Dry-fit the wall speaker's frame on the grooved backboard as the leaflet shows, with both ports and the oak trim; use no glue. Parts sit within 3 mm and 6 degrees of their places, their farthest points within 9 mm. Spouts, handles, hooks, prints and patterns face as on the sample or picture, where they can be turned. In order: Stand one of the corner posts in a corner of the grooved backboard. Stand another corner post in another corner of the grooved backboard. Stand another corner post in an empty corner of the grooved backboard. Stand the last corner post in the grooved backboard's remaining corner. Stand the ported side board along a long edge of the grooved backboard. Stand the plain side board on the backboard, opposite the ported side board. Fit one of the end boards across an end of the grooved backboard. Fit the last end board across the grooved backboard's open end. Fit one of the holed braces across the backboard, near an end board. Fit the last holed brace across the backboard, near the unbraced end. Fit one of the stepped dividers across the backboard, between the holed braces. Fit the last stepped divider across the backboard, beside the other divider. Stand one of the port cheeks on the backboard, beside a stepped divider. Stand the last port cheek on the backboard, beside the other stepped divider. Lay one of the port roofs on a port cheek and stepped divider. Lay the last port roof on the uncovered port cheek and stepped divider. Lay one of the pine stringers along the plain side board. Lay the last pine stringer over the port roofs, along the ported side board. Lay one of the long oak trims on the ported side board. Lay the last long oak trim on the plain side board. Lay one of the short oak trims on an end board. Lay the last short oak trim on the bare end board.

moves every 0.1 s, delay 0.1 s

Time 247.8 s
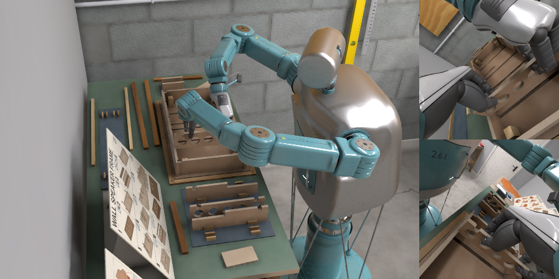C538 R516769610500600499517499401003t515538623i520555625m504556625e532725701 L485769605500600500517500401003t515463624i521446625m504445624e533721528

hold
hold
R500509500 L501510500500500499500
R500516500501500499500e499502499 L500517499e498516497
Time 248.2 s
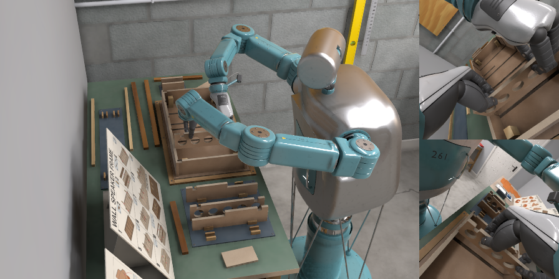C538 R516769610500600499517499401003t515538623i520555625m504556625e532725701 L485769605500600500517500402003t515463624i521446625m504445624e533721528

R500521500 L500522499
R500522500 L500523500
R500522501 L500523500
R500522501 L500523500t506467483
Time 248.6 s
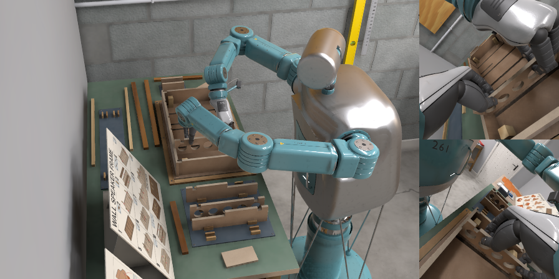C538 R516777610501600499517499401003t515538623i520555625m504556625e532728701 L485777605500600500517500402003t515463624i521446625m504445624e533728527

R500520500 L500520500
R500516500 L501517499
R501512500 L501513499e500512498
R501509500 L502509500e500512498
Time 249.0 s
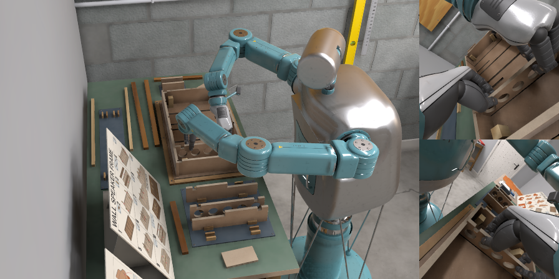C538 R516783610501600499517499401003t515538623i520555625m504556625e532730701 L485783605500600500517500401003t515463624i521446625m504445624e532732527

R501508500 L502508500e500508499
R501508501 L501508500
R501508500 L501508500
R501506500 L501506500
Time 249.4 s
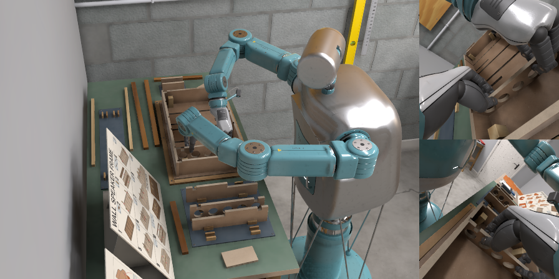C538 R516784610501600499517499401003t514538624i520555625m504556625e532730701 L485784605500600500517500402003t515463624i521446625m504445624e532733527

hold
L501506500500500499500
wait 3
R500502500 L501503500500500500500
R500501500500500500500t503525489i499483492m501492496 L501501500t505474489i499518492m500507497
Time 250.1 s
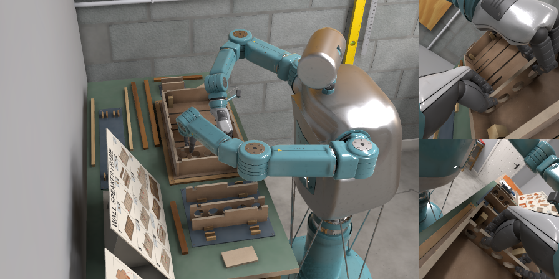C538 R516784610500600499517499401003t514537624i520555625m504555625e532730701 L485784605500600500518500402003t515463624i521446625m504445624e532734527

R500500500t501509497i500494498m500497499 L500500500t502491497i500506498m500503499
Rt500499500i502500500m500501500 Lt500501500i501500500m500499500
Ri503501500 L500501500t500501500i501499500
Rt500499500i501502500m500502500 Lt500501500i500498500m500498500
